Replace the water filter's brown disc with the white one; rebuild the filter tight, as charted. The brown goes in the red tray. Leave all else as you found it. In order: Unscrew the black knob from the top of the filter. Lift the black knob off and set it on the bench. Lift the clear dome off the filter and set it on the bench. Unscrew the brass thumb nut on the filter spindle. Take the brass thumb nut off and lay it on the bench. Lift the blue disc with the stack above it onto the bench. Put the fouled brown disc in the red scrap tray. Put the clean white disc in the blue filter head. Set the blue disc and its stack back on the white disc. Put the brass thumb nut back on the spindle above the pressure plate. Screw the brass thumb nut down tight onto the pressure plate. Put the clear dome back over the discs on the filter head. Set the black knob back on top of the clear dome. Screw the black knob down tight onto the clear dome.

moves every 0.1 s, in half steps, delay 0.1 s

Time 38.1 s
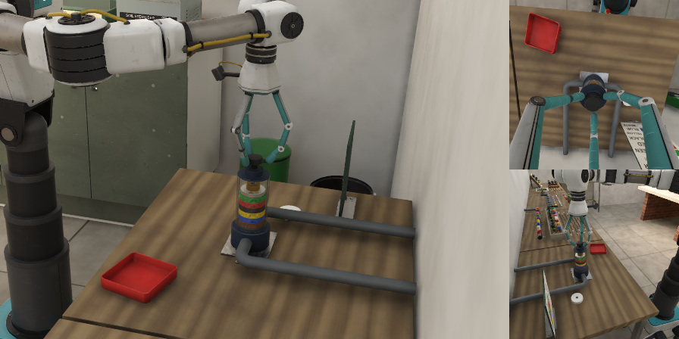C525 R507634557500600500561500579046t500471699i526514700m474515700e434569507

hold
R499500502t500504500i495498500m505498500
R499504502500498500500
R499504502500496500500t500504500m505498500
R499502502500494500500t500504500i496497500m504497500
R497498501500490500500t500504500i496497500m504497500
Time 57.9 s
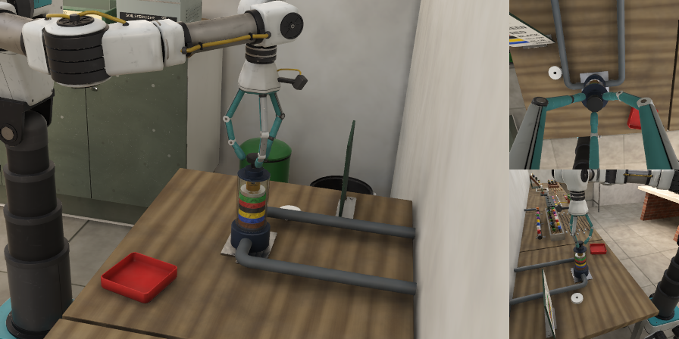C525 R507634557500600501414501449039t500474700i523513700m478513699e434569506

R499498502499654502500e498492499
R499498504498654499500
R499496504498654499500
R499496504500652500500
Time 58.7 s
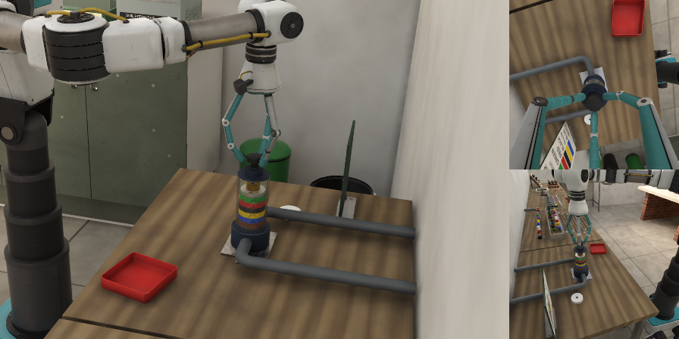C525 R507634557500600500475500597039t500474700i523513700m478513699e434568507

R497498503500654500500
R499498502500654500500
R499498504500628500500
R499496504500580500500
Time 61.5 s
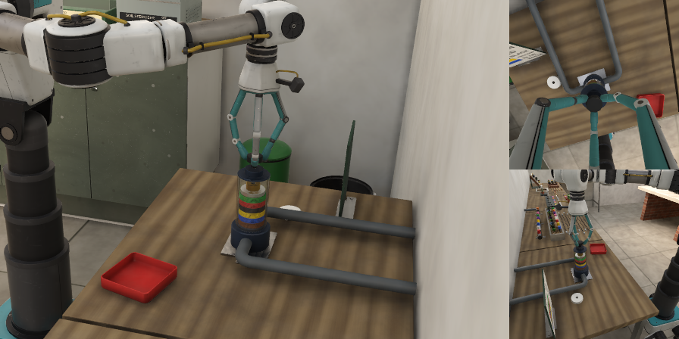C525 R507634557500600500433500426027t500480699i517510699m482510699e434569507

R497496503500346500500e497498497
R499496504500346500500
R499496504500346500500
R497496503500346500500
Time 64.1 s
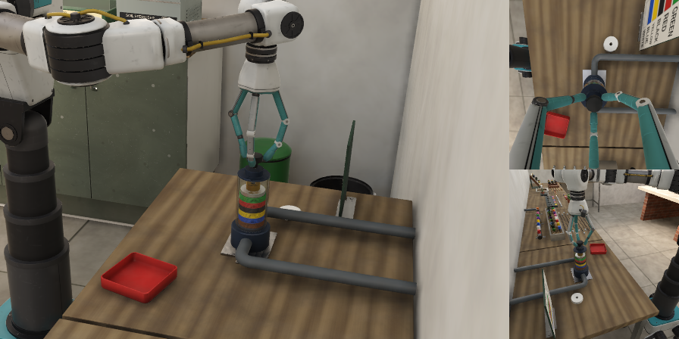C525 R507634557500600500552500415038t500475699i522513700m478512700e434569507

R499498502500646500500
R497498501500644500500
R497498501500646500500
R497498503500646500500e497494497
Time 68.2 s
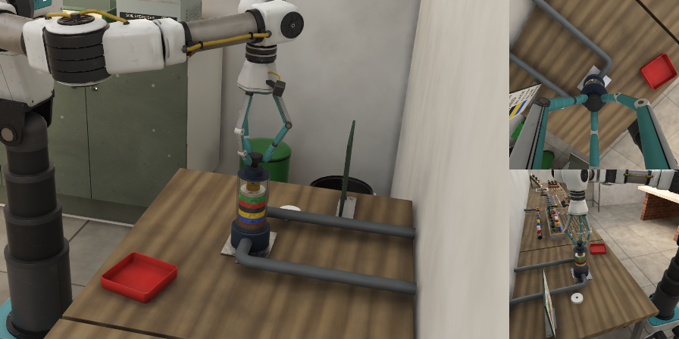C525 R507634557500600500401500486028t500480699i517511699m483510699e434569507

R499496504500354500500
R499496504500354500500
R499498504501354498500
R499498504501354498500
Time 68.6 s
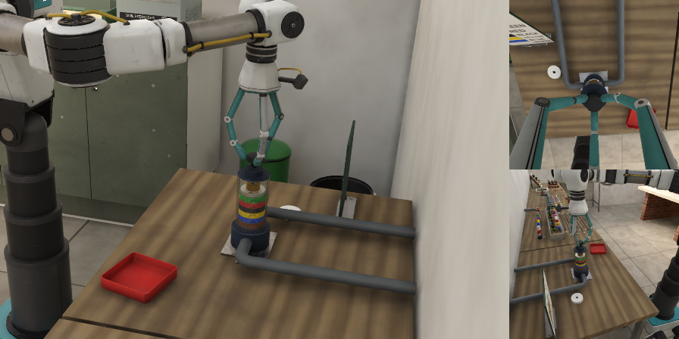C525 R507634557500600500443500418028t500480699i517511699m483511699e434569507

R499498504500354500500i485489494m515491495
R499498504500354500500t500513496i483488493m517489493e500496500
R499498504500354500500t500510497i486490495m514491495
R499496504500356500500t500511497i485489494m515491494
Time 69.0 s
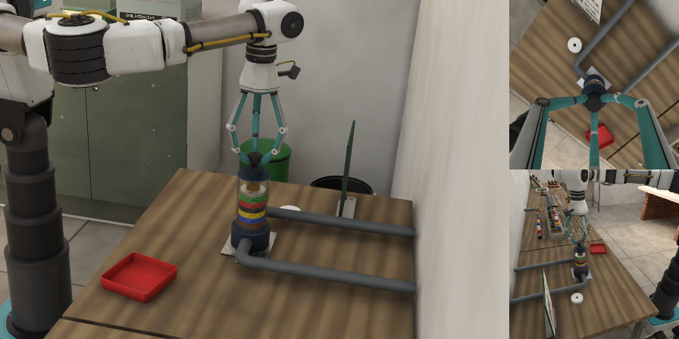C525 R507634557500600500532500405028t500479699i517511699m483511699e434569507

R499496504500356500500t500513496i483488493m517489493
R499494504500354500500t500515496i481487493m519488493
R499494504500354500500t500516495i480487492m520488492
R499494504500354500500
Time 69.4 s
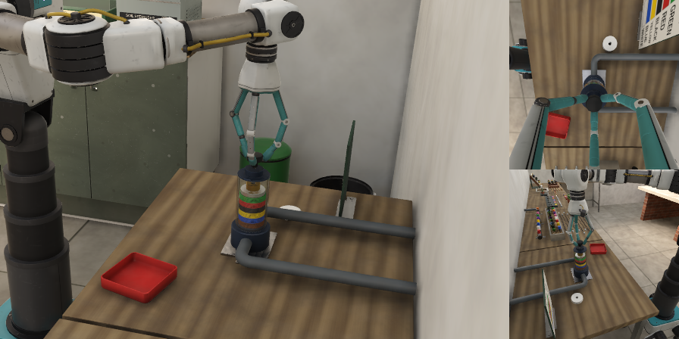C525 R507633557500600500587500450027t500480699i517510699m483510699e434569507

R499494504500354500500
R499494504500380500500
R499496502500424500500
R497496501500464500500
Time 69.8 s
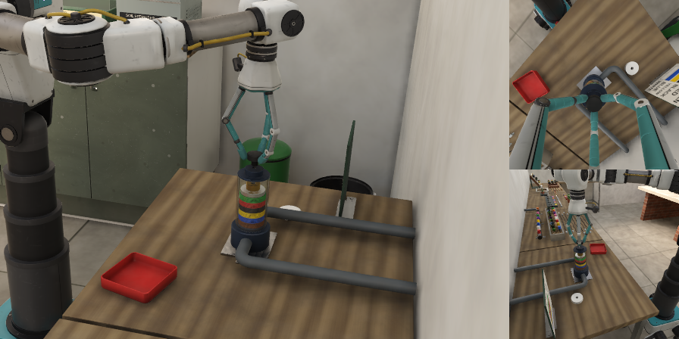C525 R507633557500600500598500518027t500480699i517510699m483510699e434569507

hold
Rt500510498i486490495m513491496
R499498504
R499494504t500510497
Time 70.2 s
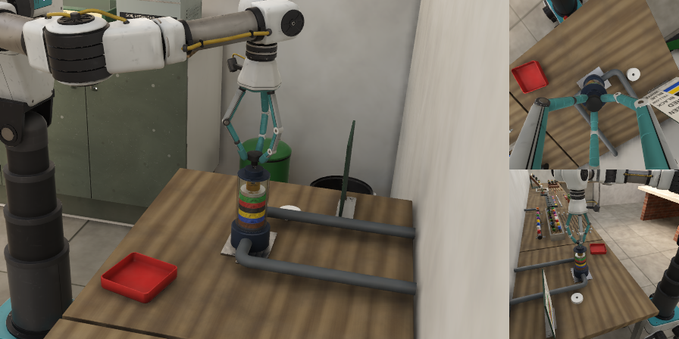C525 R507633557500600500597500523028t500479699i517510699m483510699e434569507

R499478504t500511497
R496456501500506500500
R481440483500536500500
R460436461500572500500
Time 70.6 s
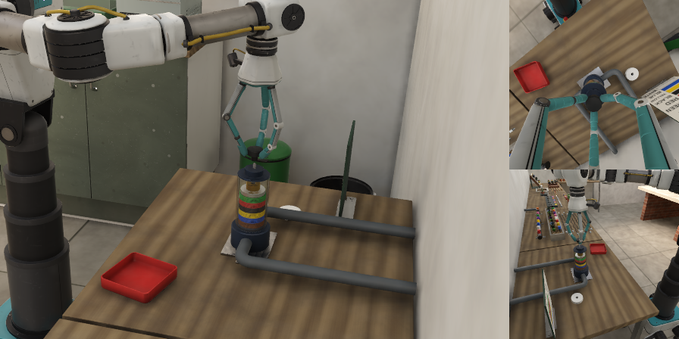C525 R507628556500600500598500518028t500479699i517510699m483510699e433566506

R444450443500606500500
R432468432500624500500e435486437
R429494429499634502500t500513496i484490494m516491494
R430518427499636502500t500515495i482488493m518489493
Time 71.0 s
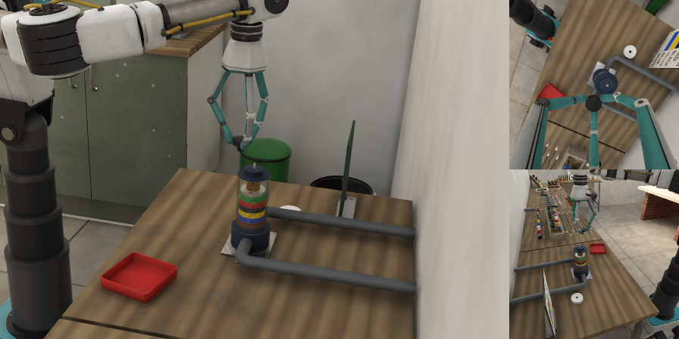C525 R496622544500600500585500447028t500479699i517510699m483510699e423564497

R436554434499626502500t500516495i480487492m520488492
R442590442499612502500
R454618455499588502500
R467634467500564500500
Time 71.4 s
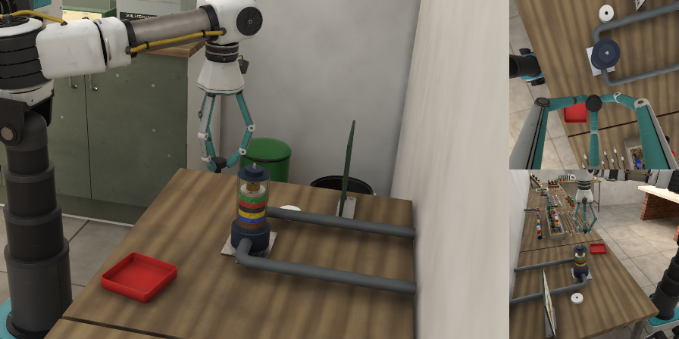C525 R487637534500600500539500408027t500479699i517510699m483510699e412569488

R477640480500544500500t500513496i483489493m516489494
R482644490500530500500t500510497i486491495m513491495
R489644494500518500500e485552495
R492642497498510499500t500511497e495552502
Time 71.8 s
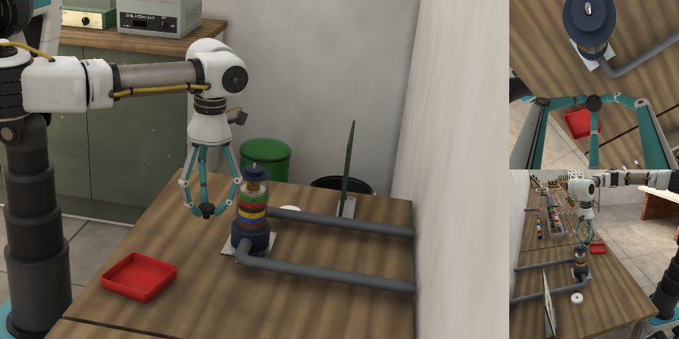C525 R484658532499600501523501403028t500479699i517510699m483510699e408579486

R496626499498506499500
R497606501
R497576501
R497550501501500498500
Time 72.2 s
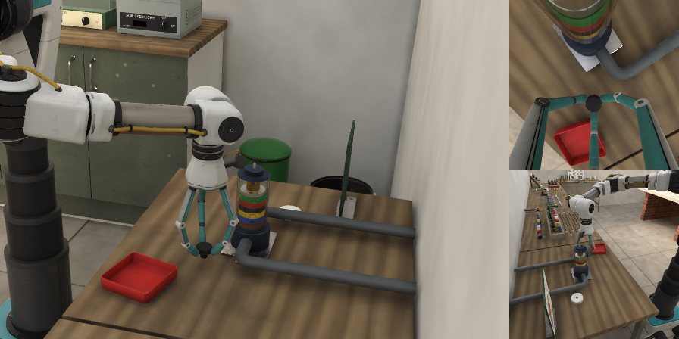C525 R484677531499600500521500402028t500479699i517510699m483510699e409587488

R497526503
hold
hold
R499498502
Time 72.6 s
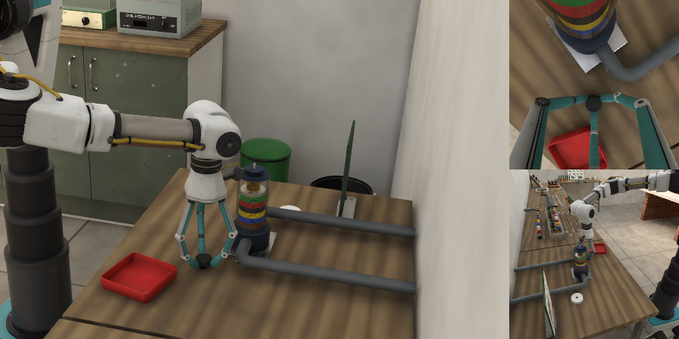C525 R484681531500600500521500402028t500479699i517510699m483510699e409588488

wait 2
Rt500506499i493495498m507495498
Rt500501500i500500501m500500501
Rt500499500i501501500m499501500
Rt500498500i501501500m499501500
Ri502501499m498501499
Rt500497500i502501500m498501500
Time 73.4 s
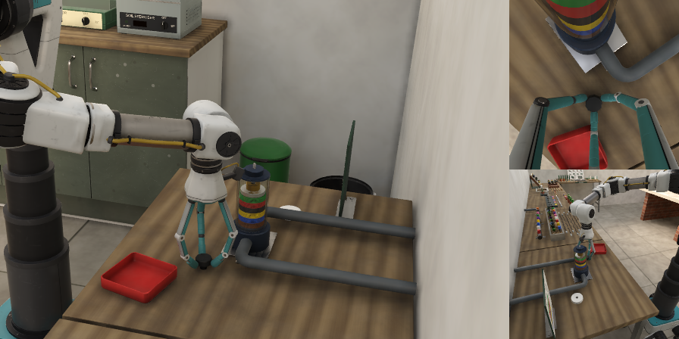C525 R484681531500600500521500402033t500476699i519511699m481511700e409588488

Rt500492500i508504500m492505500
Rt500486500i512507500m488507500
Rt500483500i516509500m484509500
Rt500484500i515509500m485508500
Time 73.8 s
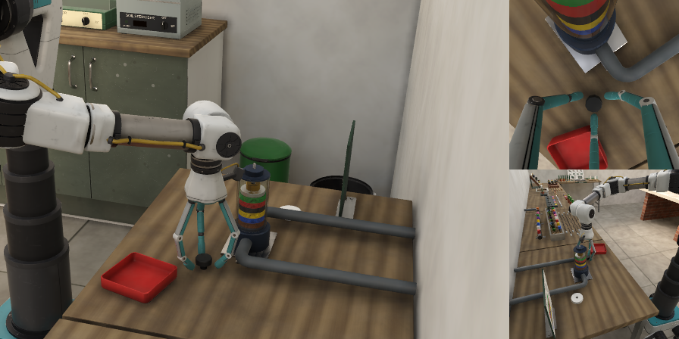C525 R484681531500600500521500402060t500462699i531518699m469518699e409588488

hold
Ri505503500m495503500
hold
hold
R499486504
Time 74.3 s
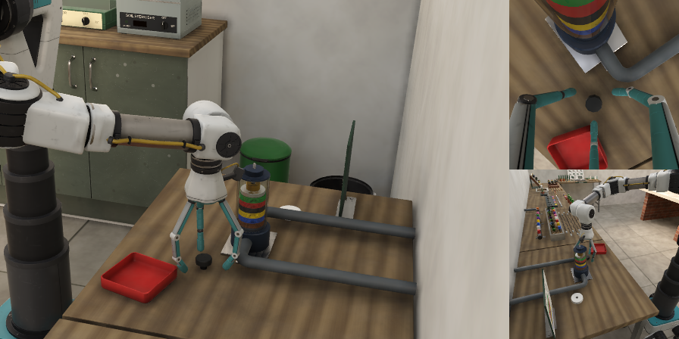C525 R484681531500600500521500402081t500453699i541524699m459523700e409588488

R499466504
R499430504
R501392504500502500500
R504360506500506500500
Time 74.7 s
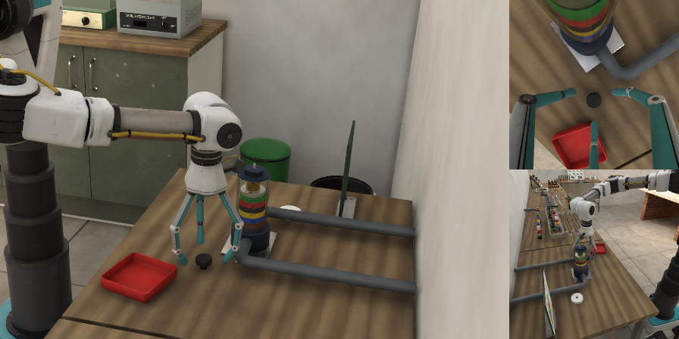C525 R484672531500600500521500402081t500453699i541524699m459523700e408585487

R507340511500512500500
R512332519500524500500
R522330529499538502500e531430515
R537344546499560502500e549430530
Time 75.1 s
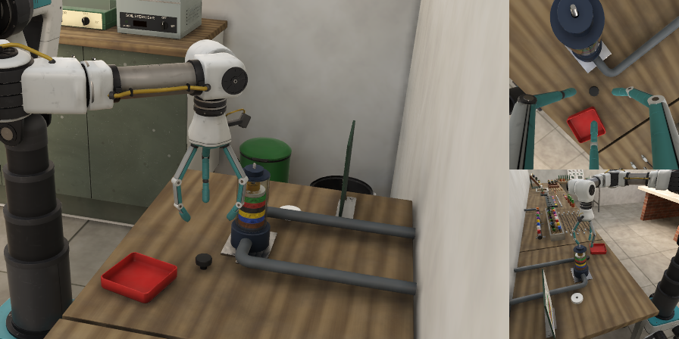C525 R486646534500600501509501400081t500453699i541524699m459524700e410575487

R558368566499590502500
R573408584500614500500
R583450596500632500500
R582502594500630500500
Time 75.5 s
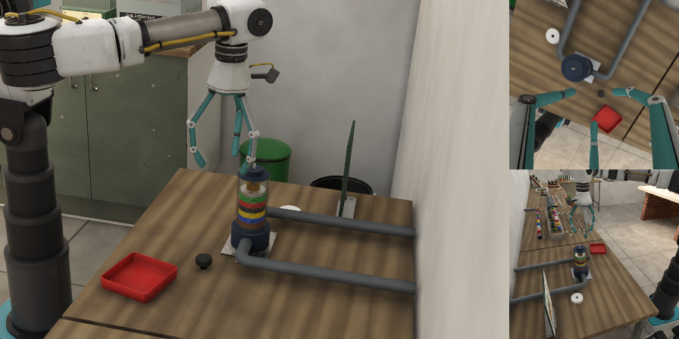C525 R497628545500600501454501411081t500453699i541524699m459524700e423566496

R571552583498614499500
R551592560498584499500
R528610535499548497500
R510604514501522498500
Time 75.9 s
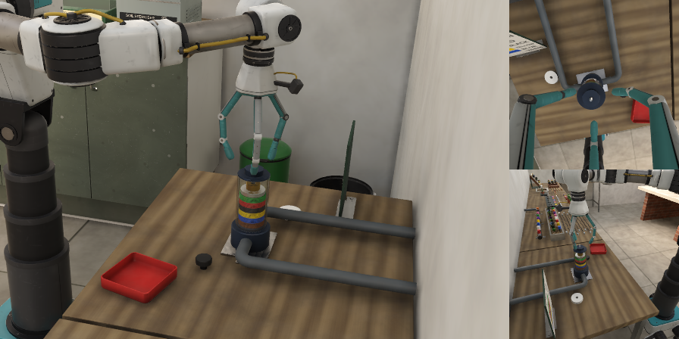C525 R507640556499600500415499448081t500452699i541524699m459524700e434571506

R501580504
R497550501
R497524501
hold
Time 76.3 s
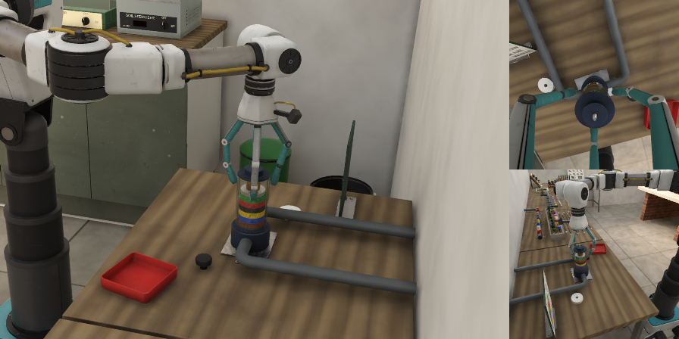C525 R507651557500600501413500451081t500452699i541524699m459524700e433576506

hold
hold
R499498504t500503500i498498500m502499500
Rt500505500i496497500m504498500
Rt500505500
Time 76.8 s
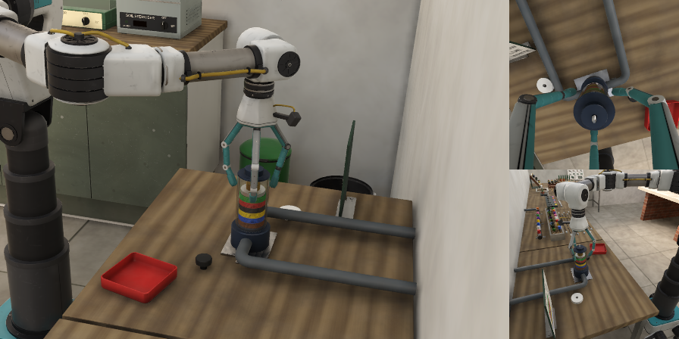C525 R507651557500600501413500450075t500456699i538522699m461522700e433576506

Rt500505500i496498500m504497500
Rt500505500i496498500m504497500
Rt500505500i496498500m504497500
Rt500505500i496498500m505498500
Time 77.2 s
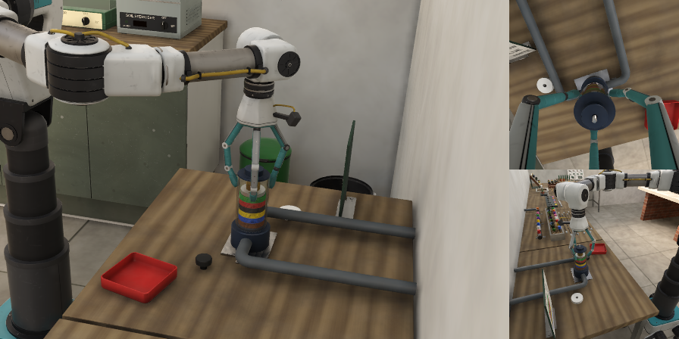C525 R507651557500600500413500450066t500462699i535520700m466520700e433576506

Rt500501500i499500500m501500500
Rt500508499i490494498m511494498
Rt500515497i479488495m520488495
Rt500522495i472483492m528483492
hold
Rt500520495
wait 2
R499488502
R499478502
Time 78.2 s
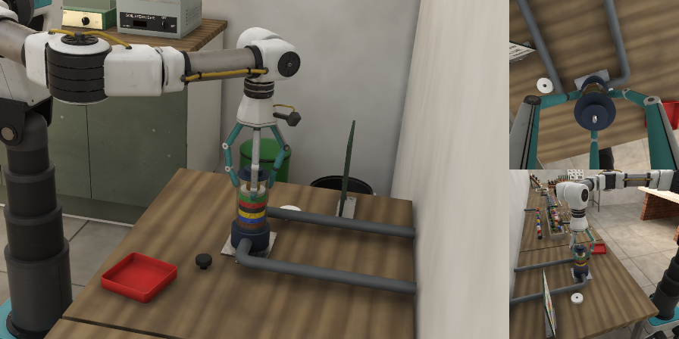C525 R507651557500600500413500450062t500464699i533519699m467519699e433576506

R499466502
R497460503
R497446503
R499430504
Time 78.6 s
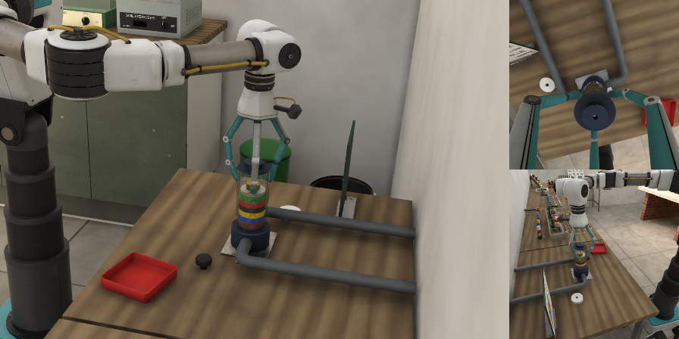C525 R507644557500600500413500450062t500464699i533519699m467519699e433574506

R499416504
R497410503
R497406501
R499406502
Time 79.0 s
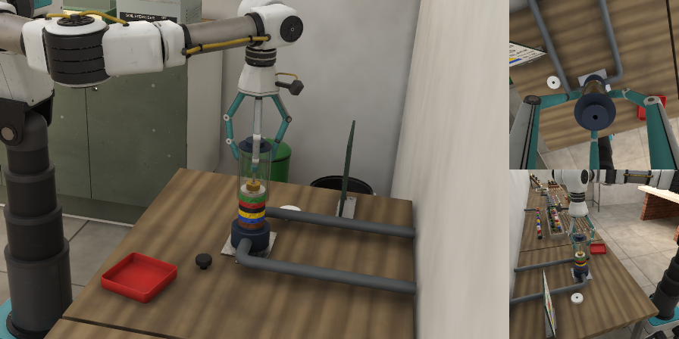C525 R507630557500600501413501450062t500464699i533519699m467519699e434567506

R499404502
R499406504
R499406504i473485493
R496406507499504502500
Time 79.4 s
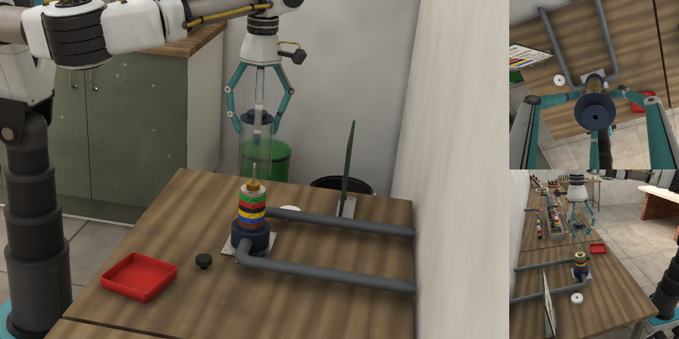C525 R507617557500600501413501450062t500464699i533519699m467519699e434560508

R479412524499530502500
R460422548500560500500e496454507
R440446570498594499500e487444502
R425470582498614499500e485450499
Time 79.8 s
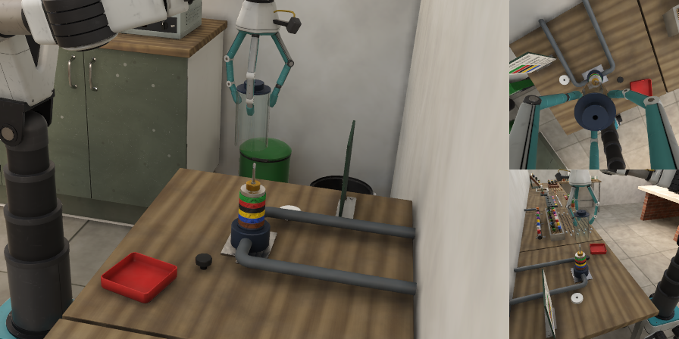C525 R503604562500600500403500475062t500464698i533520699m467519699e434552510

R421508589500624500500
R424542586500622500500
R437580573501604503500
R451608557501580503500
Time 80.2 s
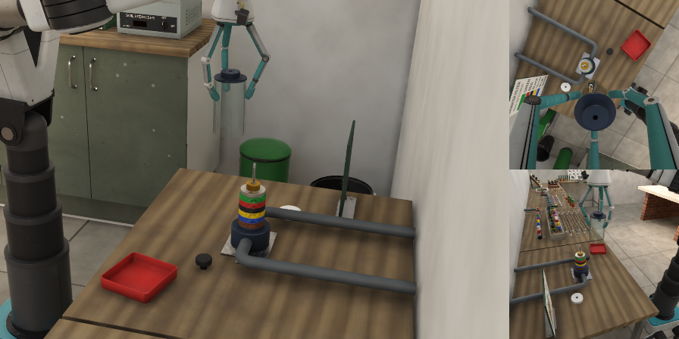C525 R491609576501600499409501541062t500464698i533520699m467519699e433550510

R463626540501558503500
R473634529502540501500
R481638519500528500500
R487640514500518500500
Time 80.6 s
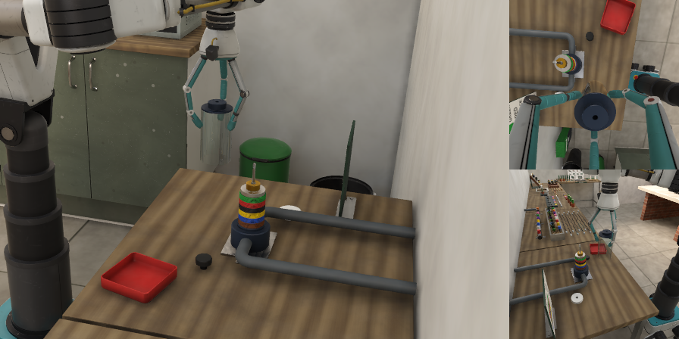C525 R486630581500600500424500565062t500464698i533520699m467519699e435559509

R490640509500512500500
R493636508
R496620505
R497598503
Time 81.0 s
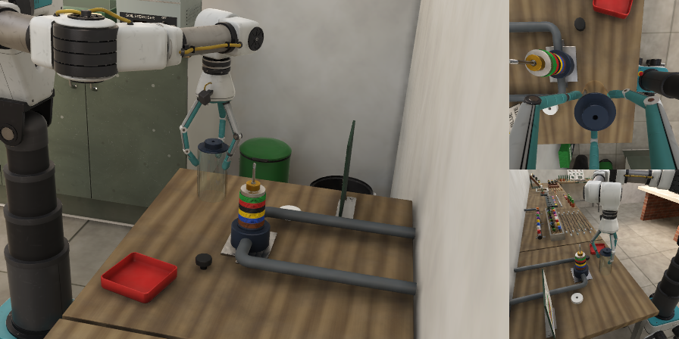C525 R485655582500600500427500569062t500464698i533520699m467519699e436571509

R499570504
R499546504
R497524503
hold
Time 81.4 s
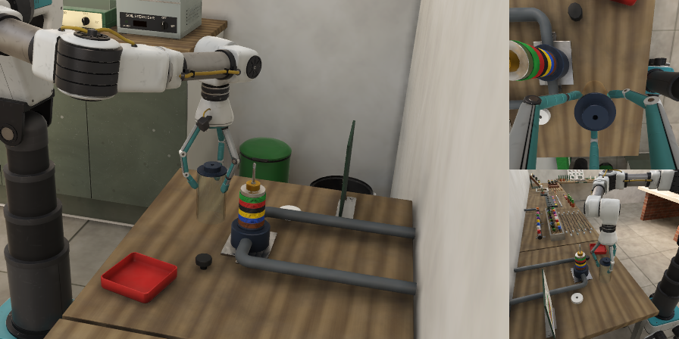C525 R484663582500600500427500569062t500464698i533520699m467519699e436576509

hold
hold
R499498502t500514498i480488495m520487495
Rt500505499i493496499m507495499
Rt500499500i501500500m499500500
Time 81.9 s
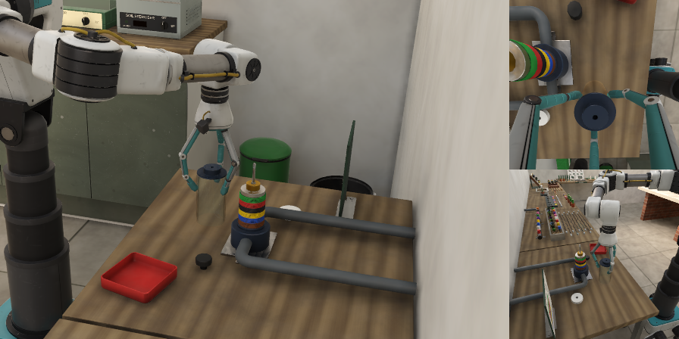C525 R484664582500600500427500569062t500464699i533520699m467519699e436577509

Rt500499500i501501500m499501500
Rt500499500i502501500m499501500
Rt500498500i502501500m498501500
Rt500495500i504502500m496502500
Rt500495500
hold
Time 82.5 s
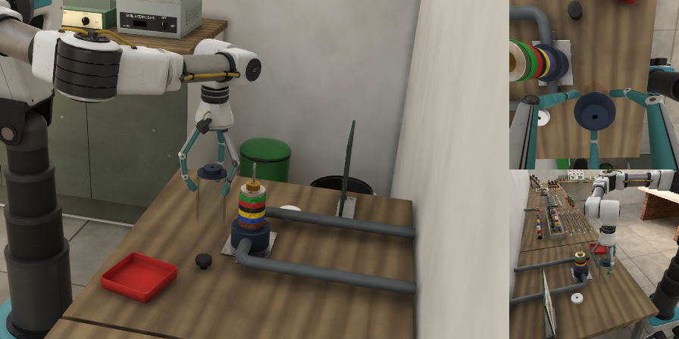C525 R484664582500600500427500569072t500458699i537522699m463522699e436577509

Rt500498501i501500500
R499494504
R499478504
R499454504
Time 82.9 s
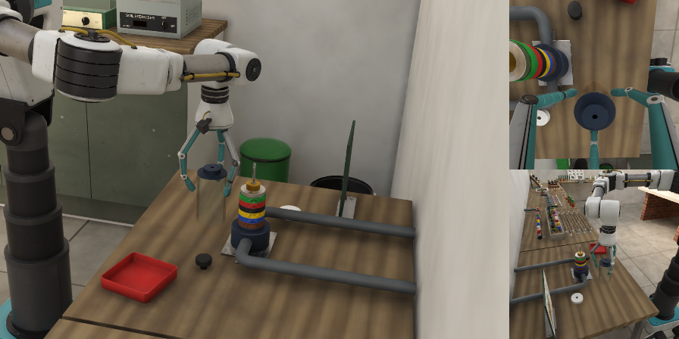C525 R484662582500600500427500569076t500455700i538522699m461522699e436576509

R499424502
R500396500500504500500
R504374495500512500500
R511364487500526500500
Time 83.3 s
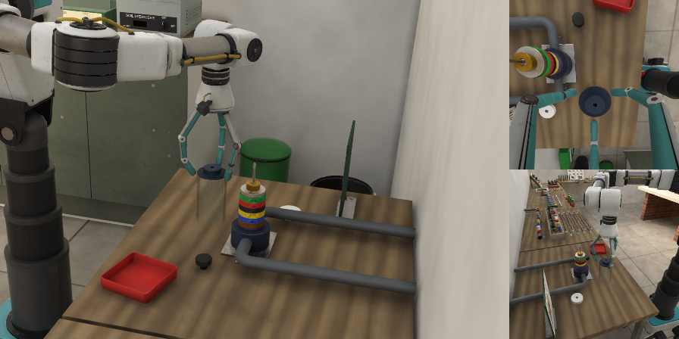C525 R485646582500600500430500571076t500455700i538522699m461522699e435569509

R525374470500554500500
R539392454500584500500
R552424442500608500500
R558454435500618500500
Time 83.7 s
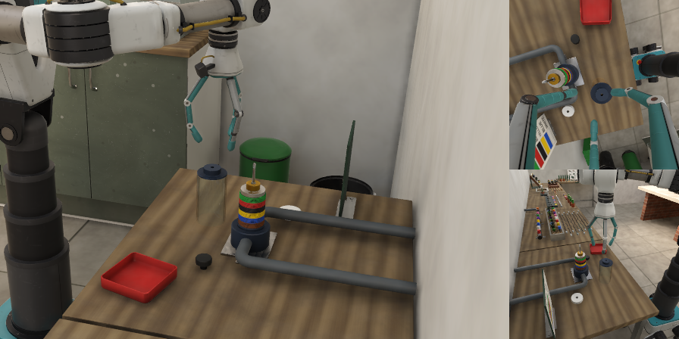C525 R492629574500600500470500595076t500455700i538522699m461522699e433561507

R561478434499622502500
R561492434500622500500
R558502435500620500500
R553512438498612499500e500500500
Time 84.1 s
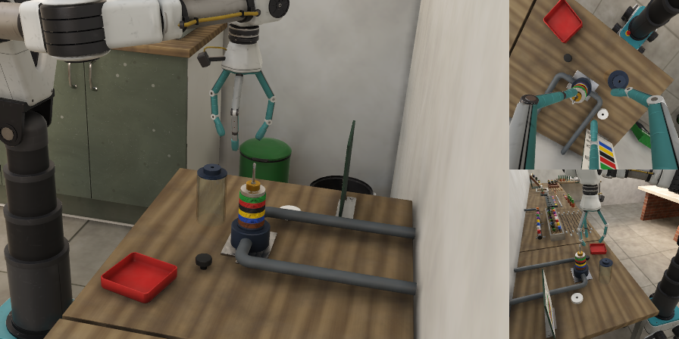C525 R501628564500600500529500596076t500455700i538522699m461522699e433560507

R542524451498590499500
R531534466498566499500
R517528482498538499500
hold
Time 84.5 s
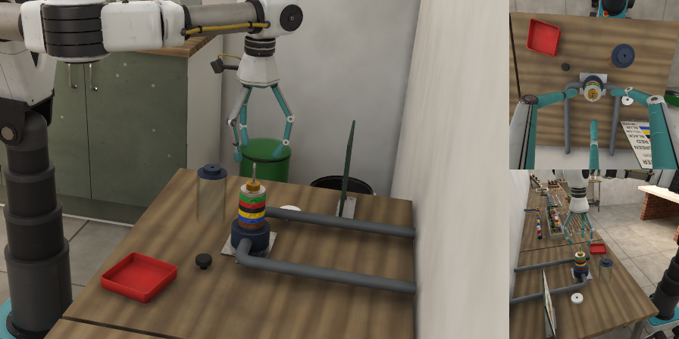C525 R507633557499600500568501573076t500455700i538522699m461522699e433561507

hold
hold
hold
R499520504t500506500i495497500m505497500
R499544504t500511500i490494500m510494500
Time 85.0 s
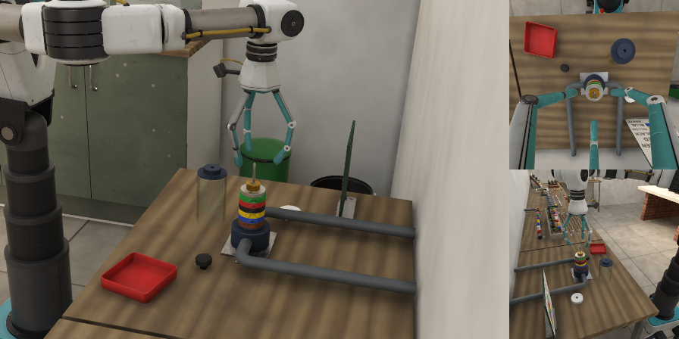C525 R507633557500600500569500572076t500455700i538522699m461522699e433561507

R499566504t500512500i490494500m510494500
R499572504t500501500i499499500m501499500
R499564504t500507498i492495498m508495498
R497548503t500503500i498499500m502499500
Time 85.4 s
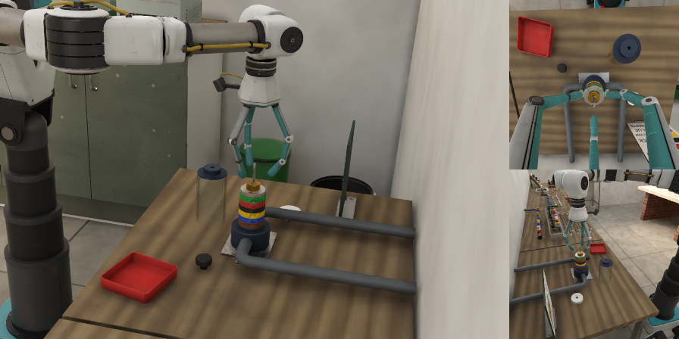C525 R507644557500600500569501572057t500465700i530517699m469517699e434567507

R497528503t500505500i496498500m504498500
Rt500503500i496498500m504498500
Rt500512497i485491496m516491496
Rt500503500i498499500m503499500
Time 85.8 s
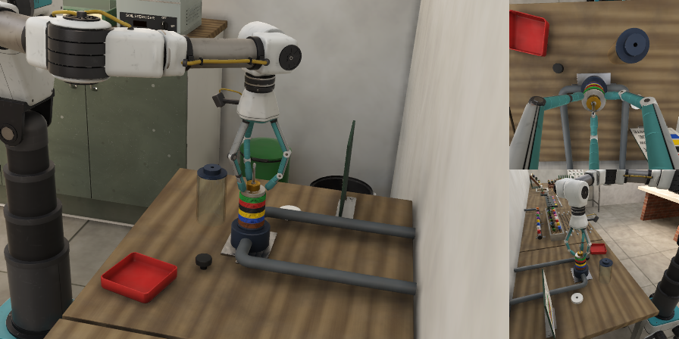C525 R507649557500600500569501573043t500472699i524514699m475514699e434569507

R499498502t500497501i504502501m496502501
Ri509505503m491505503
Rt500503500i498499501m498501501
R499498502500498500500t500505500i497498500m499500500
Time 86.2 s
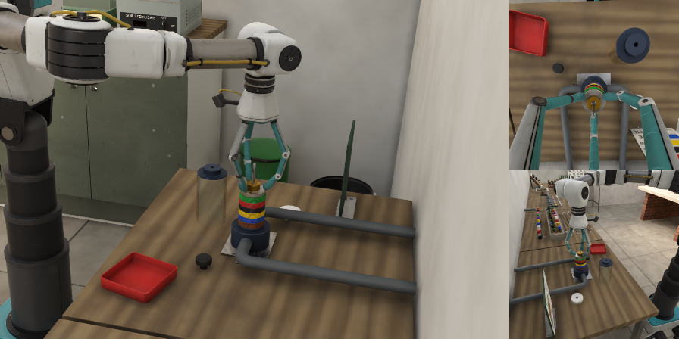C525 R507649557500600500569501573045t500472699i525514699m475515700e434569507

R499498502500496500500i495497500m501500500
R499498504500494500500t500504500i496498500
R499498504500492500500t500504500i496498500
R499498504500488500500t500504500i496498500
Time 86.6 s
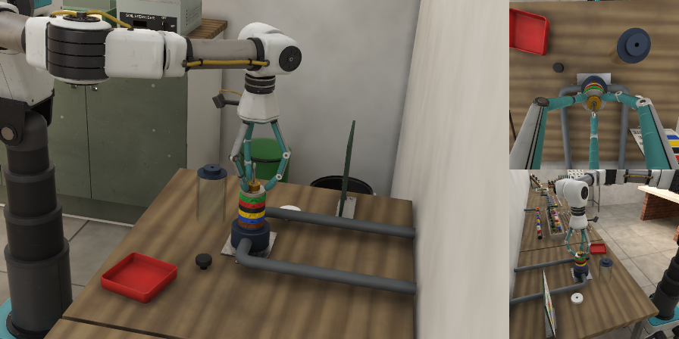C525 R507649557500600500567500574035t500478699i519511699m475515700e434569507

R499498504500462500500t500499500i496498500
R499498502500420500500i496497500
R499498502500382500500t500506498i494496498m507495498
R497496501500360500500t500511497i489493495m513492496
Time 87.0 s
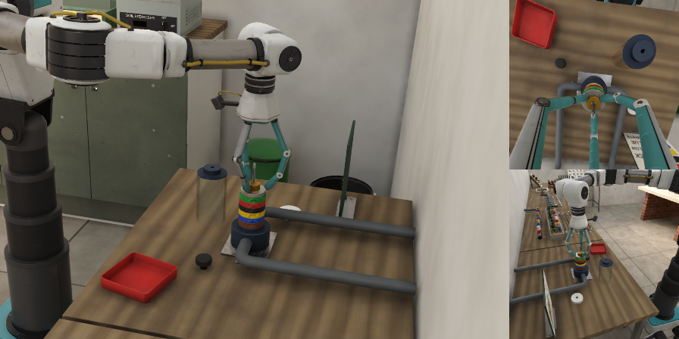C525 R507649557500600500545500589033t500478699i516510700m475515700e434569507

R497496501500352500500t500512497i488492495m514492496
R499496502501348498500t500512497i488489495m511494497
R501496503501346498500t500514496i486487494m511494497e497496497
R501496503501346498500t500515495i484485492m512492495
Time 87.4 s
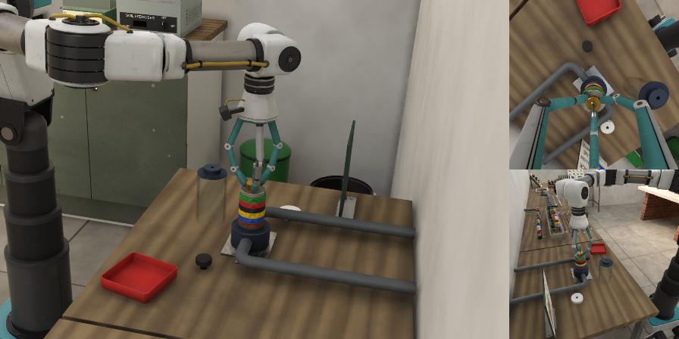C525 R507649557500600500464500593024t500481699i514511699m484510698e434570506

R501496503500348500500t500516495i483485492m513492495
R501496504500348500500t500515495i483484492
R501496504500348500500
R501496504501346498500
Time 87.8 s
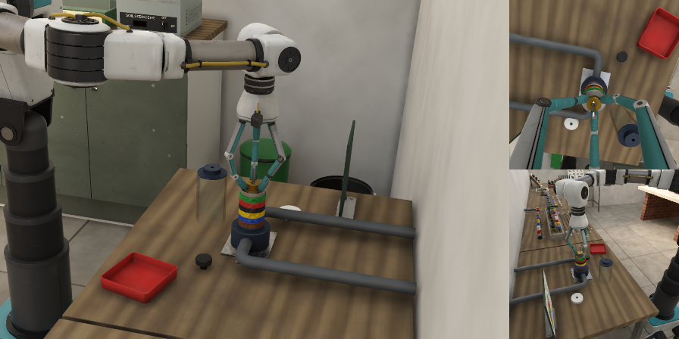C525 R507649556499600500403499523024t500482698i514511699m484510698e434570507

R499496504501346498500
R499496504501346498500
R499496504500348500500
R499496504500348500500t500512496i486485493m511494496
